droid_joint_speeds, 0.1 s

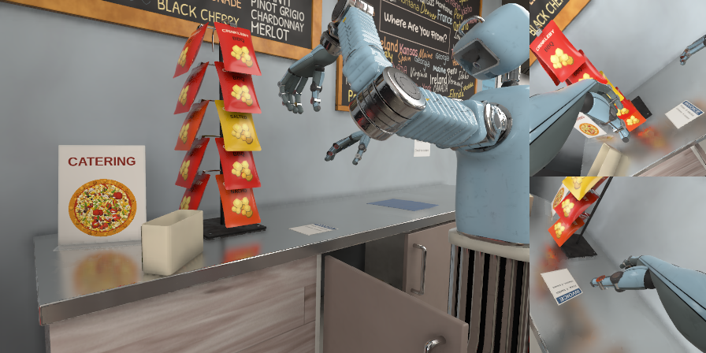R joints 96 50 -74 129 55 -74 83, 444 59 1303, 2 2 -100, 91 42 2, 97, tips 68 76 117, 27 183 112, 6 195 114, -14 184 111, -38 172 84. L joints -11 90 65 118 95 -94 26, 341 389 1464, 0 0 -100, -100 0 0, 55, tips 16 -49 128, 25 -120 127, 6 -121 127, -11 -121 122, -28 -122 106. Torso joints 602. Camera -322 997 1361, 81 -58 -9, -58 -81 1

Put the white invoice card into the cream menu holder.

[-0.48, -0.03, -0.21, -0.13, -0.51, 0.68, -0.49, 0.12, 0.020, 0.014, -0.020, 0.000, 0.000, 0.000, 0.000, 0.019, -0.003, 0.000, 0.000, 0.000, 0.000, 0.000, 0.000, 0.00, 0.00, 0.01, 0.01, 0.00, -0.01, 0.00, 0.62, 0.001, -0.039, -0.010, 0.000, 0.000, 0.000, 0.000, 0.000, 0.000, 0.000, 0.000, 0.000, 0.000, 0.000, 0.000, 0.000]
